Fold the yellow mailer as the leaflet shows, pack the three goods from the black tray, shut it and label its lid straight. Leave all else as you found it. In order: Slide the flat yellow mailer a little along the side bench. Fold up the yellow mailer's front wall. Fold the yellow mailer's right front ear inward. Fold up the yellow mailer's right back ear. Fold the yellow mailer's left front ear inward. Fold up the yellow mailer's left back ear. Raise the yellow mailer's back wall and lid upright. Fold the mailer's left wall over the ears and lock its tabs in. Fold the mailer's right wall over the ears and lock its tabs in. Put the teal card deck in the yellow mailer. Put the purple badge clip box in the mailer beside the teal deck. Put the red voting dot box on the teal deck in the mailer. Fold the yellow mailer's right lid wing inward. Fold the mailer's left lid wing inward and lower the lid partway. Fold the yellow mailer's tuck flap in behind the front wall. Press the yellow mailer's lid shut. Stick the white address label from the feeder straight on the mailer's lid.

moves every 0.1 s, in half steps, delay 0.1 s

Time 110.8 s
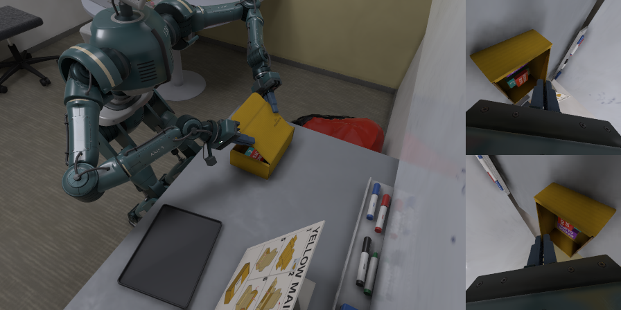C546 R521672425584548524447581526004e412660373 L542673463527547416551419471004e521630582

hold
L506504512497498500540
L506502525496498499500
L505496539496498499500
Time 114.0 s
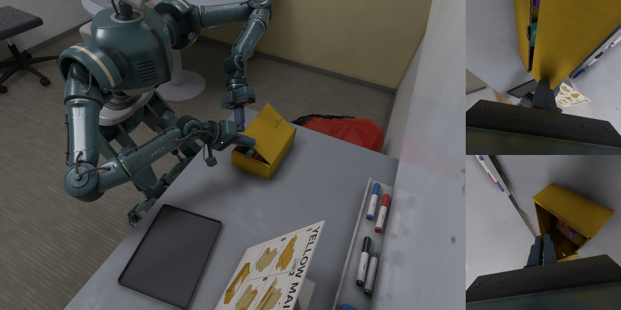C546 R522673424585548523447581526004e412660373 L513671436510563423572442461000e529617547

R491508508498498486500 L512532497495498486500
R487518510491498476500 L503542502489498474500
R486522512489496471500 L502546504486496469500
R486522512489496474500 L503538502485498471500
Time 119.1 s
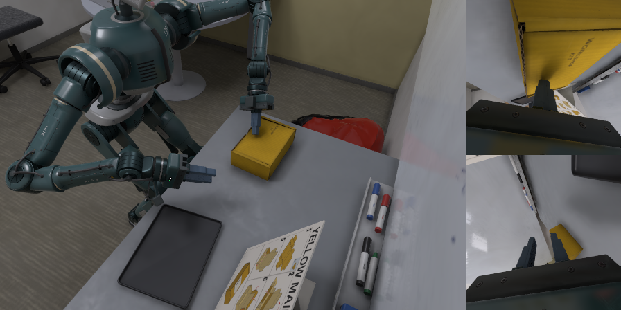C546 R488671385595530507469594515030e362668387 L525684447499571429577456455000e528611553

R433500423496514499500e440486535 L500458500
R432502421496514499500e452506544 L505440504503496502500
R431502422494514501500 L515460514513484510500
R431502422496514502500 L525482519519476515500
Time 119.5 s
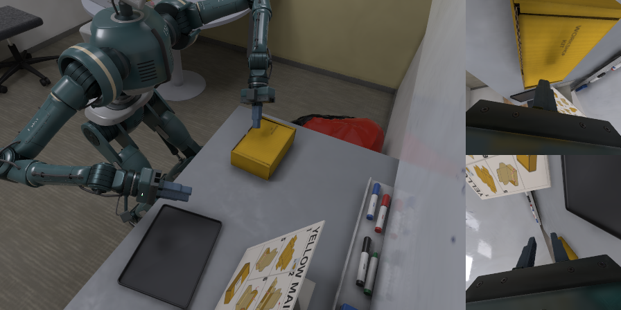C546 R474671368595530497471595515030e351668395 L527675449500574432581461457000e526606555

R431502422497514500500 L529488522521474516500
R431504422496512499500 L529490522521474516500
R431504425496512499500 L528490519521474516500
R430504424496514499500e491510521 L529490517521472516500e493476482
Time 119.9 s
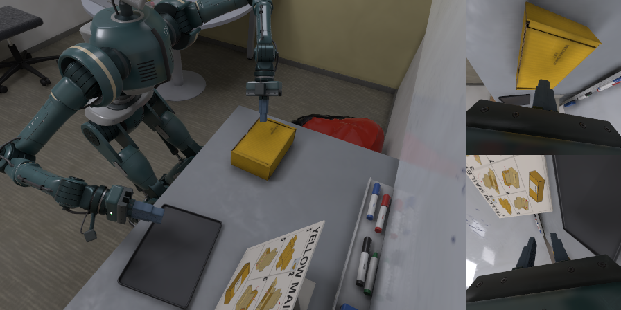C546 R458671351595529487473595515030e348673403 L533673453502584445593478470000e525603554

R433502423494514501500 L531490516522472514500
R433504423496514502500 L533490516522474514500
R434504425497512500500 L532492514521474516500
R435504423496512499500e504502498 L532492514521474516500
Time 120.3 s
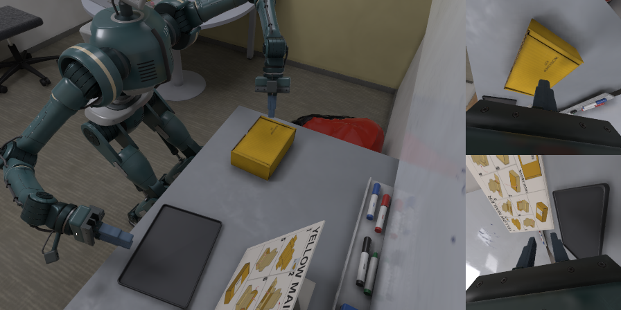C546 R443671334593529477474595514030e348674405 L540670457502591460599493487000e524599549

R435504423494514501500 L533492510521474516500
R437504421494514501500 L536494510521474516500
R437506421496512499500 L534494508521474516500
R438508420496514499500e513492477 L535492507522472514500
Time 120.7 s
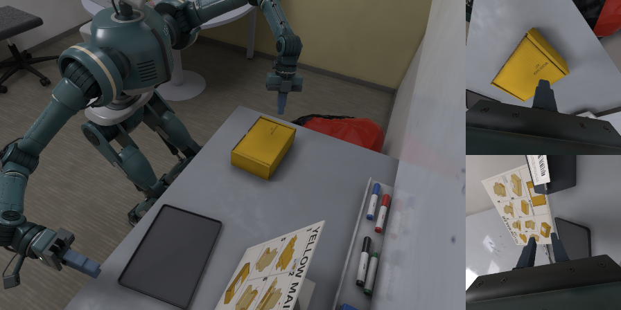C546 R429672317590527467476596513030e350674402 L548669460496597475600506508000e524599542

R441510419496514502500e512486471 L535494504522472514500
R445510417496514502500e520486465 L528496503516480512500
R450512414496514499500e526486459 L514498501506490505500
R461512430496510499500
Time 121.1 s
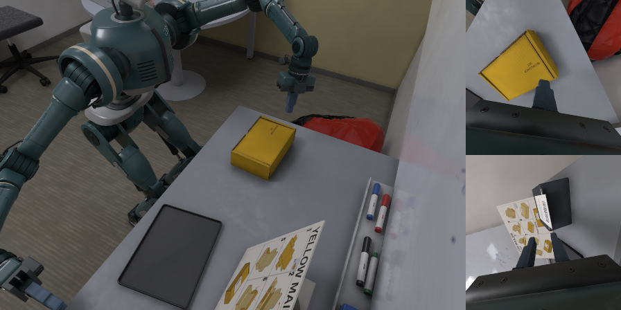C546 R416675298587526457477597512030e355671395 L554668460491598485596512524000e524601534

R480508464
hold
hold
hold
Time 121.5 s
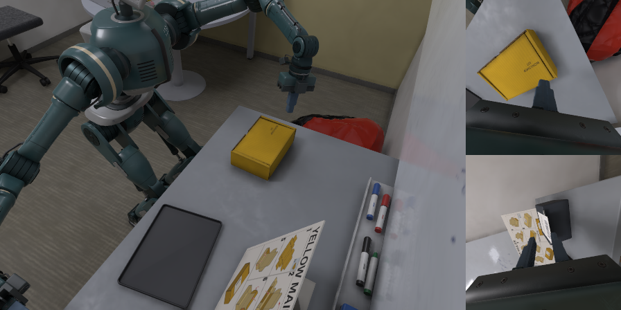C546 R414676294586526455477597512030e357670392 L554668460491598485596512524000e524601534

hold
hold
R523518493
R541534486
R541528483
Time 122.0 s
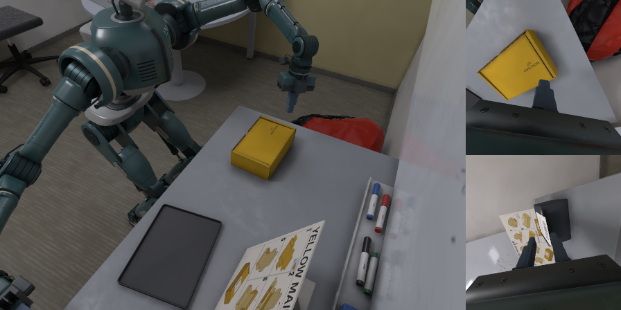C546 R418679292586526455477597512030e359671391 L554668460492598485596512524000e524601534

R535514484500502500470
R525504487
R517500491
R508500496
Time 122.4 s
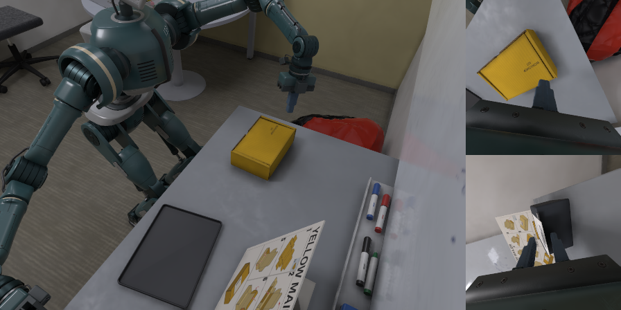C546 R424681289585526455477597512030e364671388 L554668460492598485596512524000e524601534

hold
R500500500
hold
hold
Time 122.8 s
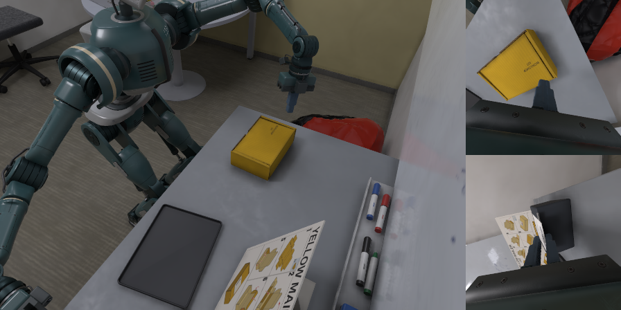C546 R425681289585526455477597512003e364671388 L554668460492598485596512524000e524601534

hold
hold
hold
R495486504
R491464506e477478500
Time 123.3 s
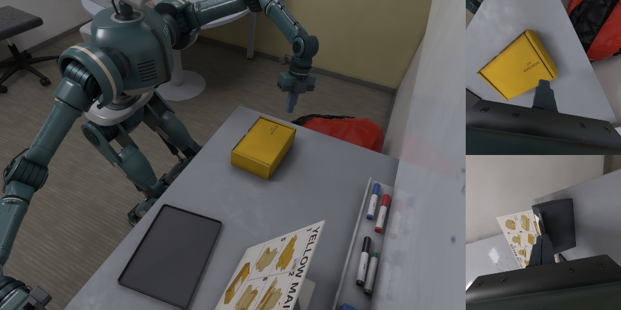C546 R425680289585525454478597512000e363671388 L554668460491598485596512524000e524601534

R481444511
R477438513
R471430515
R473428522
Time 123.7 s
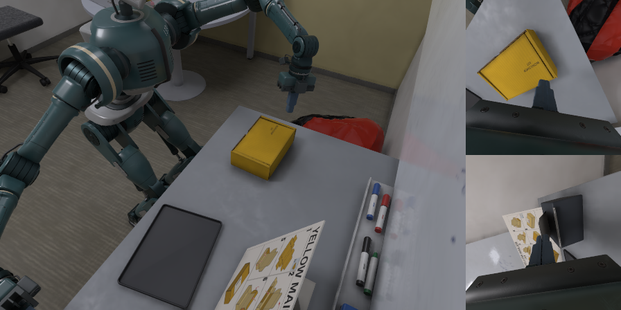C546 R421668291585526454477597512000e357666389 L554668460491598485596512524000e524600534

R515452537
R565482550e481504518
R586496558
R585498560
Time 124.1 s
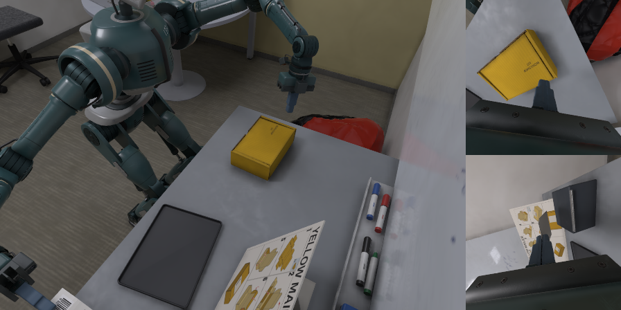C546 R427659300585526454477597512000e352666393 L554668460491598485596512524000e524601534

R583498563
R582498568e485486503
R581498569
R581498572
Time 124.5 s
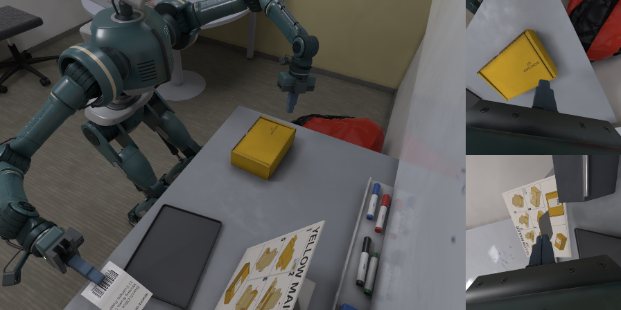C546 R446659315585526454477597512000e350664394 L554668460492598485596512524000e524601534

R575498573
R574500574
R574498574
R573500576
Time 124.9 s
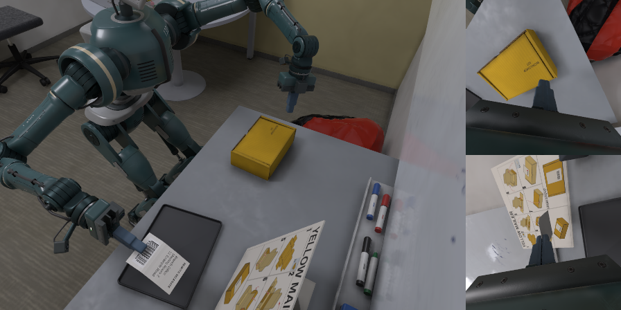C546 R463659331585526454477597512000e353664391 L554668460492598485596512524000e524601534

R569500578500502500500
R566500578e556542490
R566500578
R566500581501500498500
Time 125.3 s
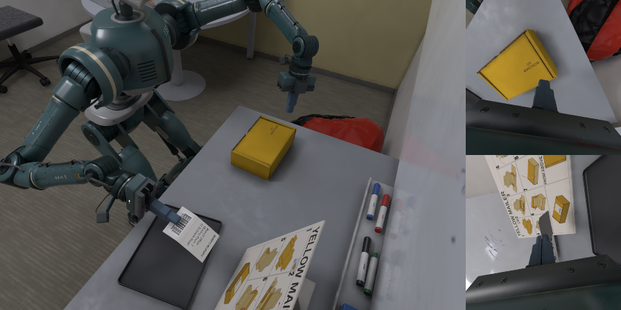C546 R478659349584526453477597512000e364672388 L554667460492598485596512524000e524600534

R564502584
R561502585e582546502
R558502585e589550512
R559502588500500500500
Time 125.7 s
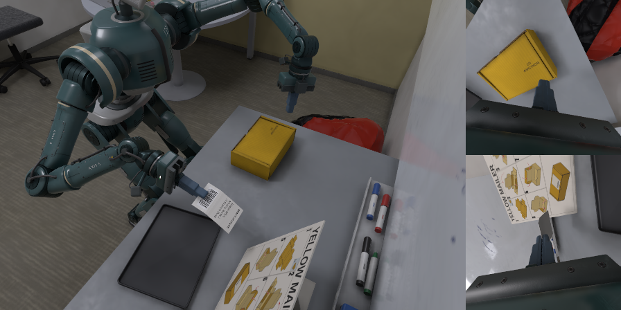C546 R492659367584526453478597513000e382682389 L554668460492598485596512524000e524601534

R558504589
R556504588
R555504590
R552504593
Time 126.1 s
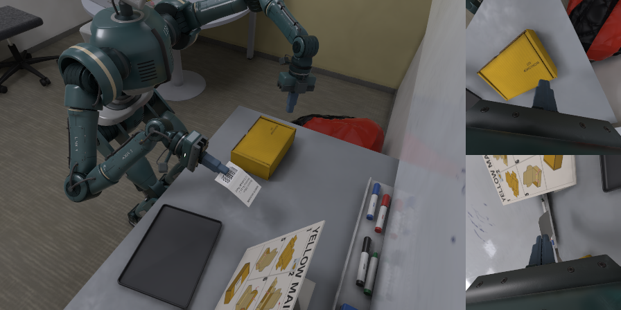C546 R505660387584526452478597512000e403691396 L554668460492598485596512524000e524600534

R548506595500502500500
R545506592
R544506594
R540508596
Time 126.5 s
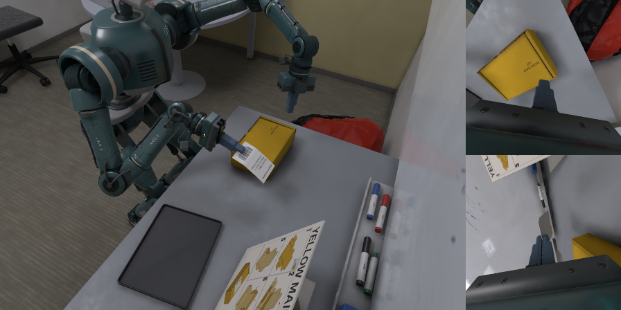C546 R515661408584525451478597512000e421696409 L554668460492598485596512524000e524601534

R535510600
R530512599502500501500
R526512598
R520516593
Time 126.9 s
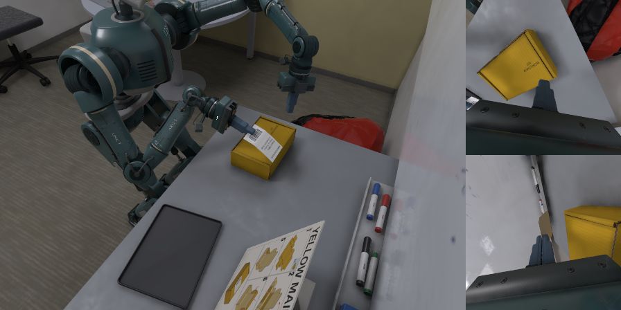C546 R523663430583526451477597513000e432697424 L554668460492598485596512524000e524601534

R515532557
R508548516
R496550502
R488546506
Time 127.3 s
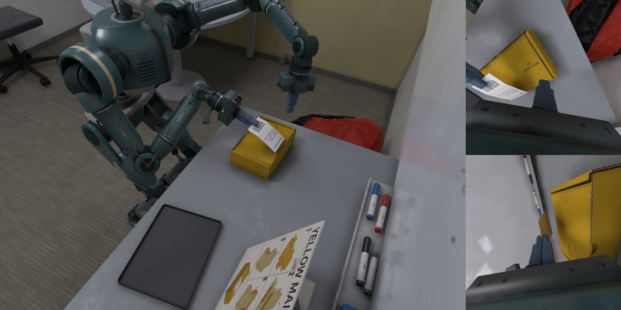C546 R525671440583526451477597513000e430700428 L554668460492598485596512524000e524601534

R487540507
R489536504
R495522504
hold
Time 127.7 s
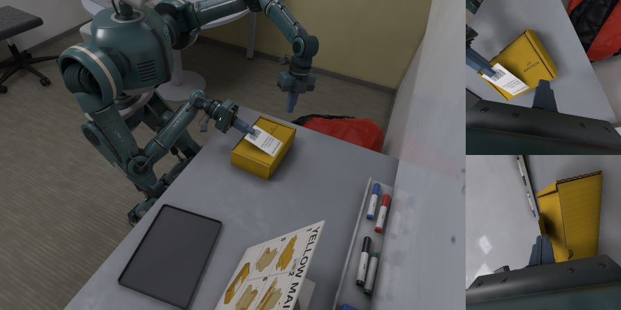C546 R522679442584526452477597513000e424702428 L554668460492598485596512524000e524601534

R500500500
hold
hold
R499500502 L480510464
R499500504 L460522427e490508437
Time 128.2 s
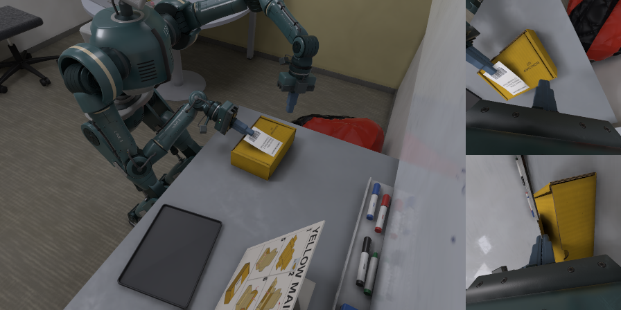C546 R522679442584526452477597513000e424702428 L554668460492598485596512524000e524601531

L453530414502500501500e485514423
R500500500500502500500 L454536419e483520427
L461550430500498500500e486528436
L468562443e488534446
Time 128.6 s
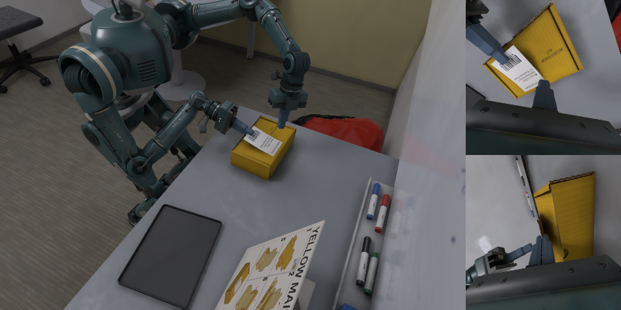C546 R522680442583526451477597513000e425702429 L544675441491599485596512524000e521606515

L481562465
L494552488
L501528498
L500522500
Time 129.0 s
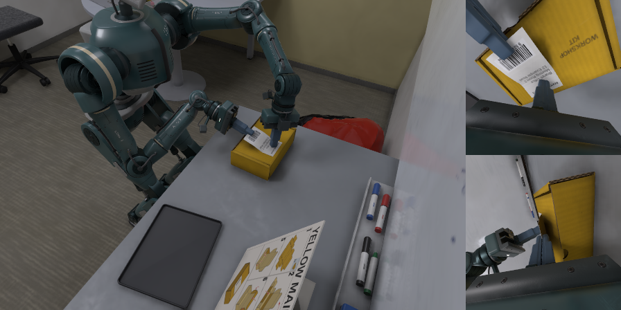C546 R522680442583526451477597513000e425701428 L540685435492599485596512525000e520610510

L499508502
L494494505
L470484520
L450486532e502456540
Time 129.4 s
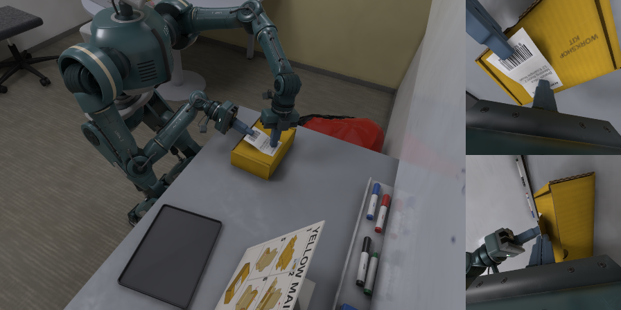C546 R522680442583526451477597513000e425702429 L539684436491599486596512525000e521608513

L465512523
R500500500500500500514 L487538507
R501494498 L495540504
R496488502 L495532504
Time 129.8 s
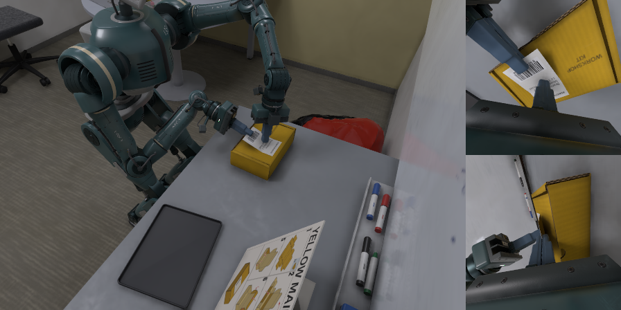C546 R522680442583527451476596513006e425702429 L532685440492598485596512525000e521605516

R476496515 L499506502
R459494521 L495488504
R441484518 L486470509
R431474505500500500536 L476460515e493462520
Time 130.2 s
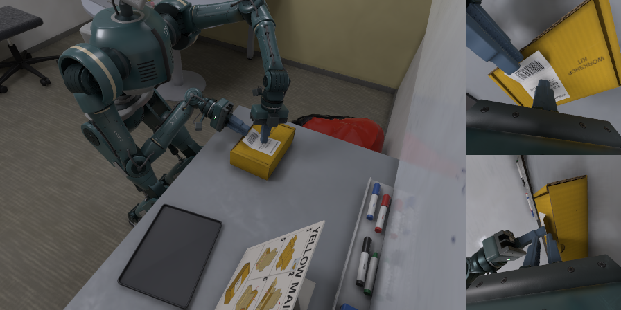C546 R513677446583526451477597513014e420704430 L531682441491599485596512525000e521603518

R437458480 L466482522
R451446462 L462510524
R475462471 L475542516
L492556504
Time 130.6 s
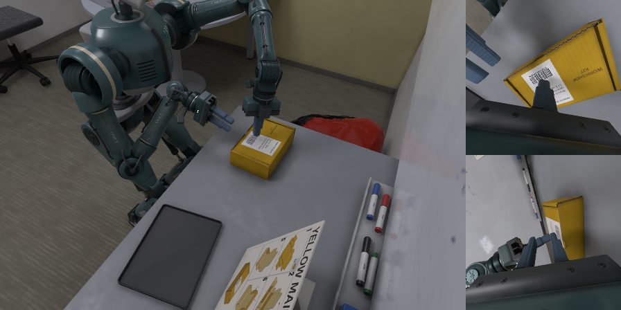C546 R503669441583526451477596513037e417704427 L524681445491598485596512525000e521600521

L500540500
L500526500
hold
hold
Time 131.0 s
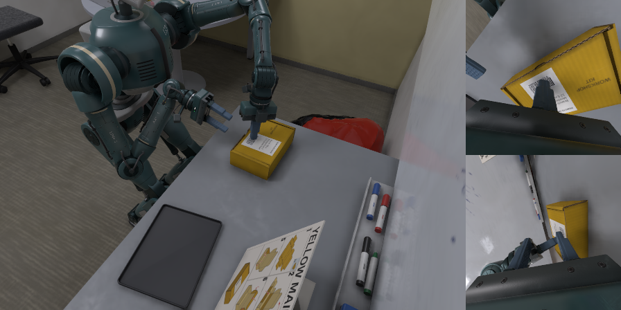C546 R502668441583526451477597513050e417703427 L524685445492598485596512525000e521601521

hold
R501500498
L500520500
L500492500e494488501
L500458503500500500540
L509430512498500499540
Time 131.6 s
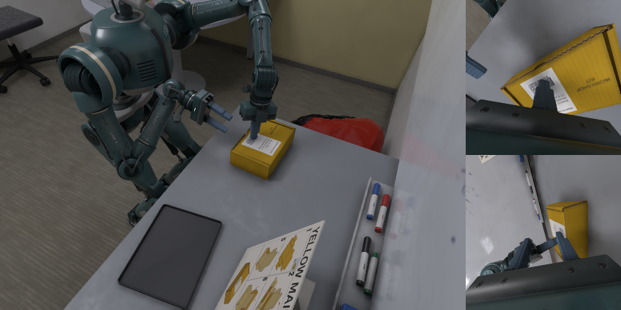C546 R503668440583526451477596513050e417704427 L524683445491599485596512525000e520598521

L517426523500500500540
L527436533500500500540e497472540
L534444541500500500534e498474546
L538452549e502484550
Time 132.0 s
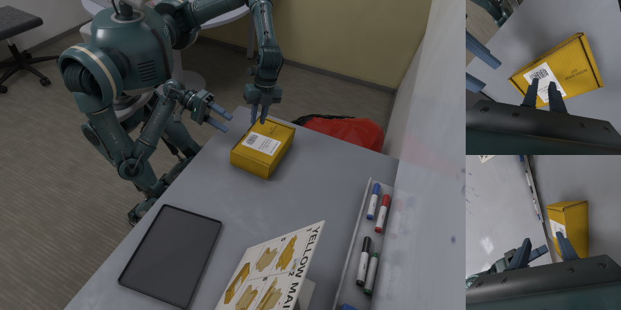C546 R503668441583526451477596513050e417704428 L528668451492598485596512525030e519592531

L538460549e504490548
L523478530e501496528
L507494510e500498507
hold
